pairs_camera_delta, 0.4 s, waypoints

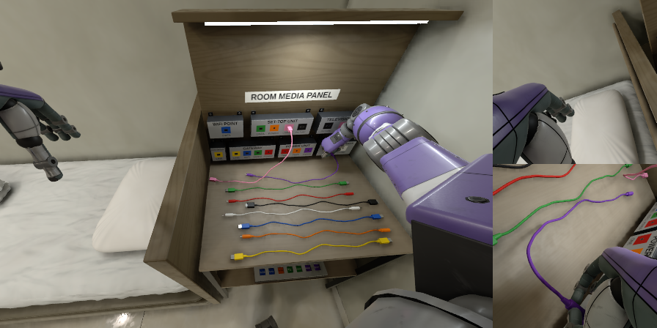R 388 -48 758, 31 33 89, -90 40 17, 1, tips 18 35 106, 20 56 109, 7 45 63, -11 43 56. L -320 -23 286, 0 70 72, 45 64 -62, 96, tips 15 12 123, 21 -106 124, 4 -106 125, -13 -107 122. Base. Head -27 46. Camera 1376, 0 -70 -72

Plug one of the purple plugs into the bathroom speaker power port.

R: position x=+0 y=+0 z=+0 rotation rx=+0.1 ry=+0.0 rz=+0.1 grip=-1 thumb thumb_x=+3 thumb_y=+11 thumb_z=-6 index index_x=+1 index_y=-11 index_z=-8 middle middle_x=+0 middle_y=+0 middle_z=+0 ring ring_x=+0 ring_y=+0 ring_z=+0 | L: position x=+0 y=+0 z=-1 | base forward=+0 left=+0 turn_left=+0.0
